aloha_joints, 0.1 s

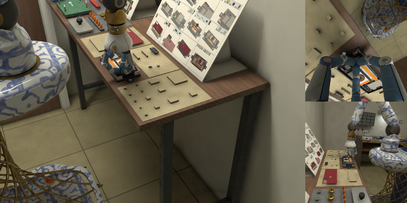R joints 16 27 8 134 -12 19 -108, 382 -46 826, 1 0 -100, -37 93 -1, 7, tips 0 -11 132, 10 6 132, -10 6 132. Torso joints 526. Base. Camera 37 -980 1436, 35 72 -60, 89 -45 -2
[0.272, 0.469, 0.145, 2.346, -0.213, 0.331, -1.887, 0.05, 0.000, -0.011, 0.132, 0.010, 0.006, 0.132, -0.010, 0.006, 0.132, 0.526, 0.000, 0.000, 0.000]

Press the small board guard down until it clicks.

[0.282, 0.474, 0.160, 2.343, -0.235, 0.330, -1.925, 0.05, 0.000, -0.012, 0.133, 0.010, 0.006, 0.133, -0.010, 0.006, 0.133, 0.526, 0.000, 0.000, 0.000]
